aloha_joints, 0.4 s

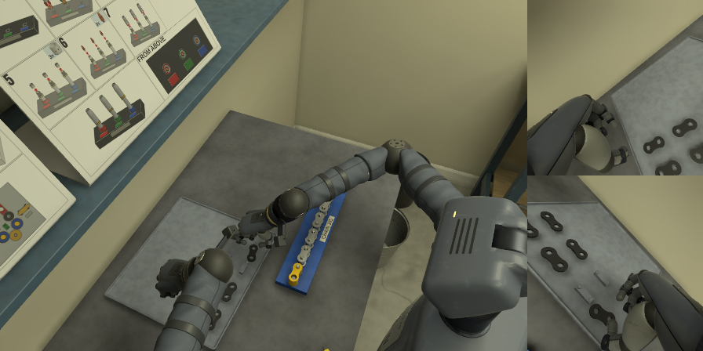R joints 78 38 -90 106 53 -59 49, 550 -67 47, -1 0 -100, 88 48 -1, 19, tips 17 23 106, 17 70 107, 6 44 74, -10 40 66, -21 39 60. L joints 104 46 -100 115 61 -81 85, 549 180 163, 0 0 -100, -97 -23 0, 19, tips 15 -23 124, 16 -70 125, 6 -43 74, -10 -40 66, -22 -39 60. Torso joints 682. Base. Camera 121 435 1056, 42 -53 -74, -78 -62 1
[1.809, 0.804, -1.746, 2.004, 1.070, -1.420, 1.491, 0.19, 0.015, -0.023, 0.124, 0.016, -0.070, 0.125, 0.006, -0.043, 0.074, -0.010, -0.040, 0.066, -0.022, -0.039, 0.060, 1.368, 0.660, -1.566, 1.858, 0.917, -1.036, 0.853, 0.20, 0.017, 0.023, 0.106, 0.017, 0.070, 0.107, 0.006, 0.044, 0.074, -0.010, 0.040, 0.066, -0.021, 0.039, 0.060, 0.682, 0.000, 0.000, 0.000]

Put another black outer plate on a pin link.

[1.809, 0.803, -1.746, 2.003, 1.070, -1.419, 1.491, 0.19, 0.015, -0.023, 0.124, 0.016, -0.070, 0.125, 0.006, -0.044, 0.074, -0.010, -0.040, 0.066, -0.021, -0.039, 0.060, 1.332, 0.653, -1.576, 1.833, 0.882, -1.006, 0.852, 0.20, 0.017, 0.023, 0.106, 0.017, 0.071, 0.108, 0.006, 0.044, 0.074, -0.010, 0.039, 0.066, -0.021, 0.039, 0.060, 0.682, 0.000, 0.000, 0.000]
